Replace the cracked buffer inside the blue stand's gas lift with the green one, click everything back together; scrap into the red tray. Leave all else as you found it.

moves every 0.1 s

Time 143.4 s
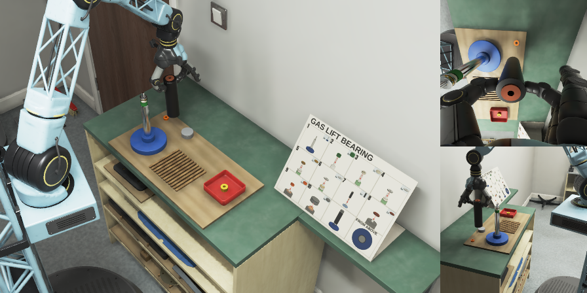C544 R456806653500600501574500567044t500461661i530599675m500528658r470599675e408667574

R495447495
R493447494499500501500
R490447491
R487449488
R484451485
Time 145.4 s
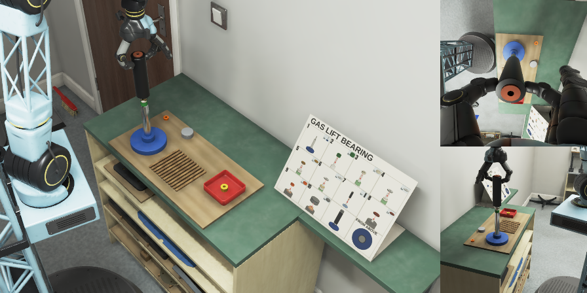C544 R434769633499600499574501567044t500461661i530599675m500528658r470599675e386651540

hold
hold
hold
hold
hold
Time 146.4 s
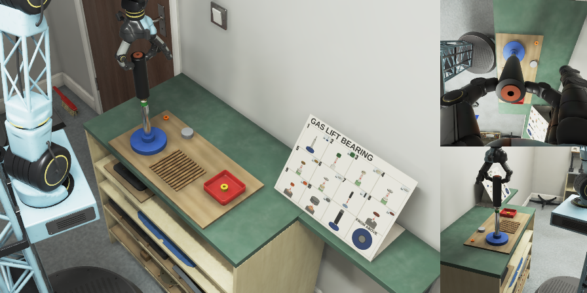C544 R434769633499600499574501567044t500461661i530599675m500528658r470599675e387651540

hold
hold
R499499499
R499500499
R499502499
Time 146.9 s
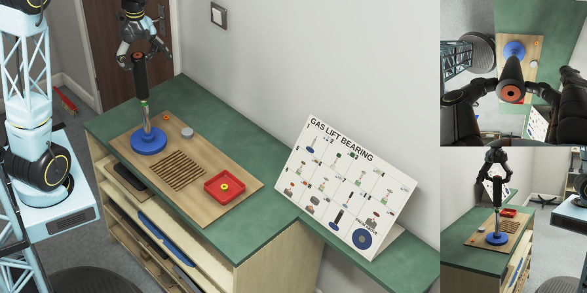C544 R434770633499600500574501567044t500461661i530599675m500528658r470599675e386651540

R500504500
R500505500
R500504500
R500504499
R500504499
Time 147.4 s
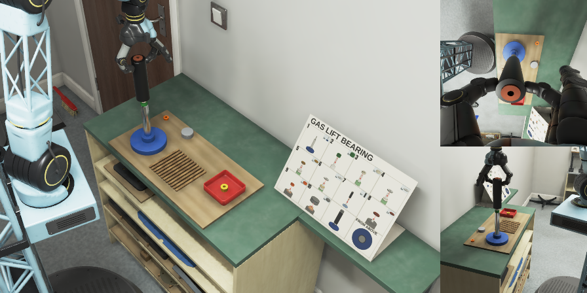C544 R433773633499600499574501567044t500461661i530599675m500528658r470599675e387651541

R500504500
R500504500
hold
hold
hold
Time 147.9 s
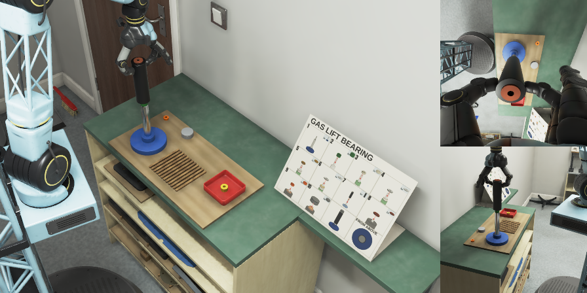C544 R434775633499600500574501567044t500461661i530599675m500528658r470599675e388651542

R500504499
R500511499
R500522500
R501530500
R501538500
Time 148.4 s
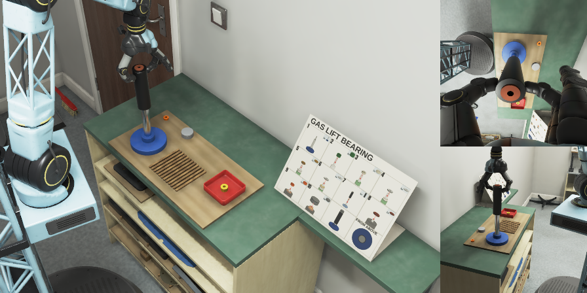C544 R434784633499600499574501567044t500461661i530599675m500528658r470599675e390653546

R500542499
R500539499
R500532500501500501500
R500522499
R500514499
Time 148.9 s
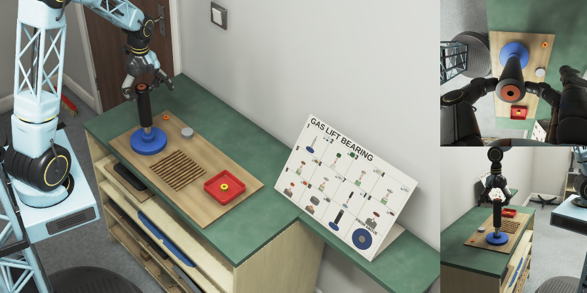C544 R434803633498600499574502567044t500461662i530599675m500528658r470599675e396657557

R500508499
R500505499
hold
R500500500
hold
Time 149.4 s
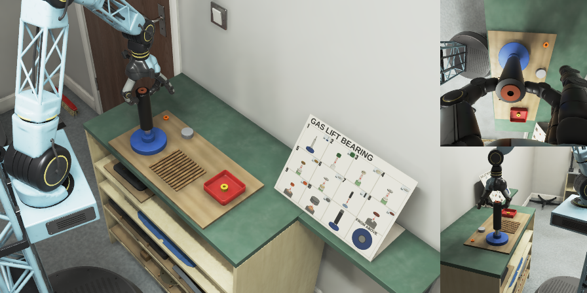C544 R434807633498600500574502567044t500461662i530599675m500528658r470599675e397657558

hold
hold
hold
R500500501
R500501501
R500503501
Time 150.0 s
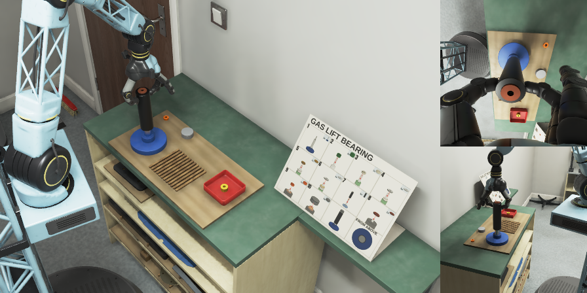C544 R434807633498600500574502567044t500461662i530599675m500528658r470599675e398658559

R500504500
R500504500e498502506
R500504500e498502505
R499505500
R500505500
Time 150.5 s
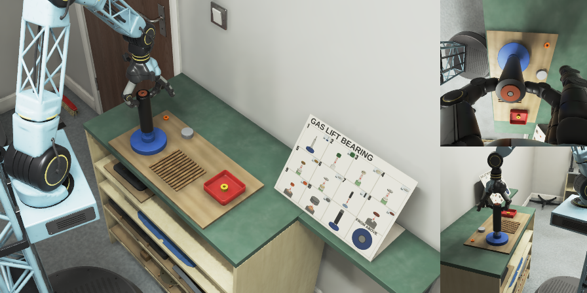C544 R434810633498600500574502567044t500461662i530599675m500528658r470599675e398659561

R500504500
R500504500
R500504500
R500504500
R500503500
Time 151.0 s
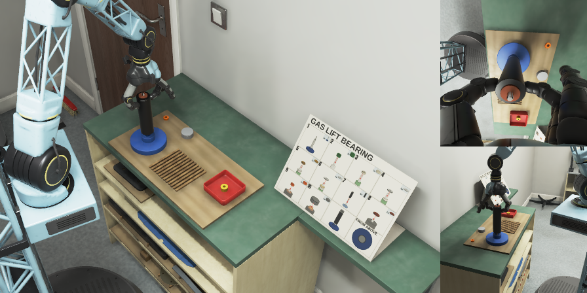C544 R434813633498600500574502567043t500461661i530599675m500528658r470599675e399659563

R500498500
R500498500
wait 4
R500500500t500506498m500492496
Rt500501500m500498500
Rt500499501m500500501
Rt500499500m500501500
Rt500500501
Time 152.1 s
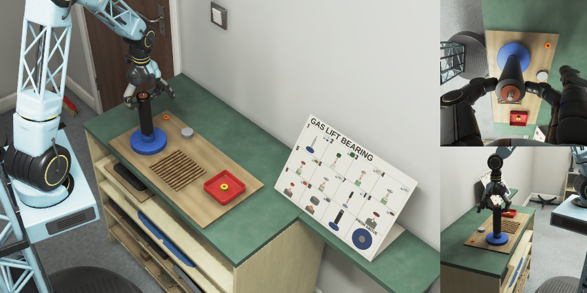C544 R434812633498600500574502567047t500459662i530599675m500530658r470599675e399659563

Rt500500502m500501499
Rt500494508m500504501
Rt500495507m500504502
Rt500497505i500502499m500504503r500502499
Rt500501500i500513492m500505506r500513492
Rt500502498i500515491m500504506r500519488
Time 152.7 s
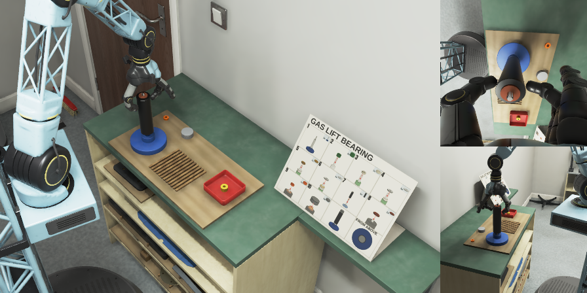C544 R434813633498600500574502567057t500455669i530602673m500535662r470602673e399659563

Rt500504495i500514491m500503504r500518487
Rt500504495i500511491r500512491
Ri500507494m500501501r500508493
Rr500506495
hold
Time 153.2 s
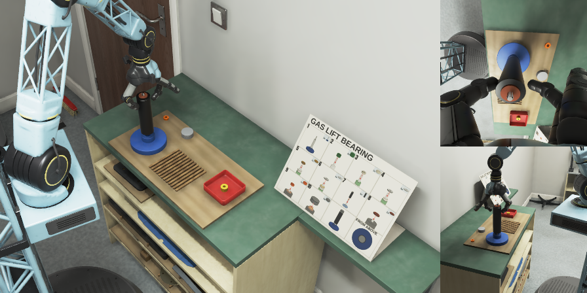C544 R434813633498600500574502567056t500459665i530616665m500538666r470622659e399659563

hold
hold
R500499500
R500495500
R500489500
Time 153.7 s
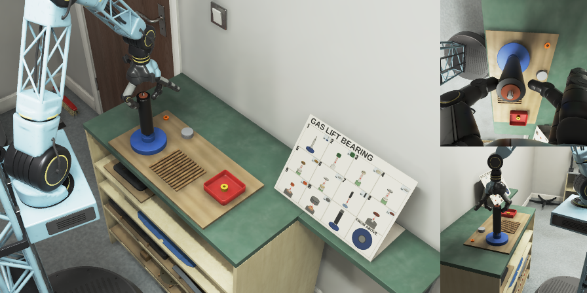C544 R434811633498600500574502567056t500459664i530616665m500539666r470625657e398659562

R500480499
R500475499t500500499
R500473500
R501474503t500499500
R503477508t500500501
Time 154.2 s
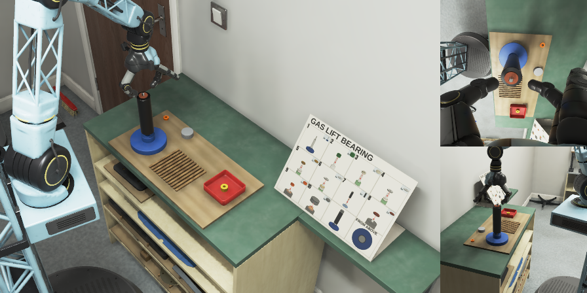C544 R434798634498600500574501567056t500459663i530616665m500539666r470625657e394656555

R507482516499498500500
R513488530499496500500
R516498541500494500500
R517512544500492500500
R516524540500492499500
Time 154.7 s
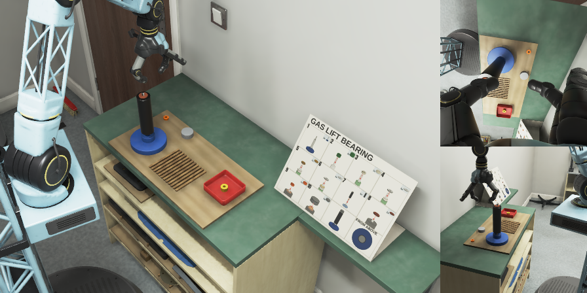C544 R441797652498600499567502575056t500459664i530616665m500539666r470625657e400661566

R514535534501492499500
R511543527501492499500
R509548521501492499500
R506550516502492499500
R504551512502492500500
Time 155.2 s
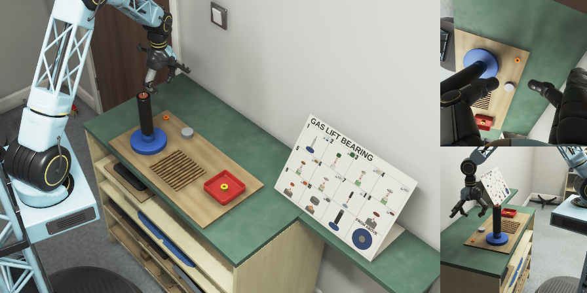C544 R446821665499600499555502584056t500459664i530616665m500539666r470625657e410674585

R504552508501492500500
R503553506501492499500
R501549503502493499500
R500539501502494499500
R500529500501496499500
